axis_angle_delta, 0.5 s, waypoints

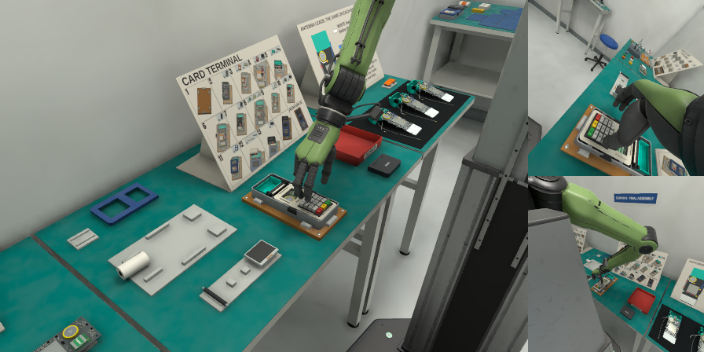R 193 -336 910, 2 -1 -100, 99 10 2, 62, tips 15 8 124, 24 85 125, 6 85 125, -10 40 66. Base. Camera 791 93 1443, -59 -57 -57, -70 71 0

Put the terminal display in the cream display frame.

position: 11.7 -2.3 10.2; rotation: 0.76 0.36 0.54 1.1; gripper: 6.3; thumb: 0.0 -0.1 0.0; index: 0.0 0.0 0.0; middle: 0.0 0.1 0.0; ring: 0.0 0.0 0.0
